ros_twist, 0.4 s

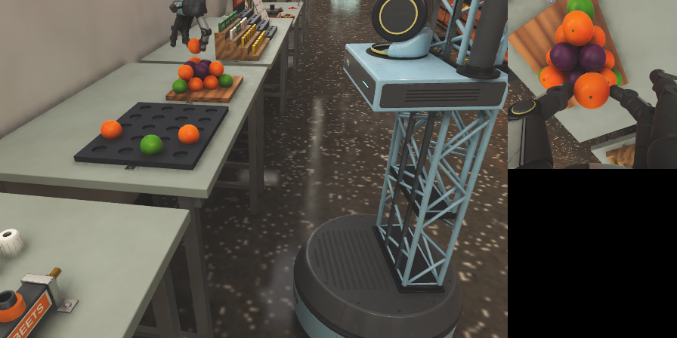R 675 -444 991, 1 0 -100, 77 -64 0, 51, tips 0 -40 176, 30 95 176, 0 35 178, -30 95 176. Camera 448 1068 1318, 1 -86 -51, -100 0 -2

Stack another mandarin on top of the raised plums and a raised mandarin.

twist: {linear: {x: 0.000, y: -0.001, z: -0.066}, angular: {x: 0.00, y: 0.00, z: 0.00}}
gripper: {position: 0.038}
thumb: {thumb_x: 0.000, thumb_y: -0.015, thumb_z: 0.005}
index: {index_x: 0.000, index_y: 0.000, index_z: 0.000}
middle: {middle_x: 0.000, middle_y: 0.027, middle_z: 0.007}
ring: {ring_x: 0.000, ring_y: 0.000, ring_z: 0.000}
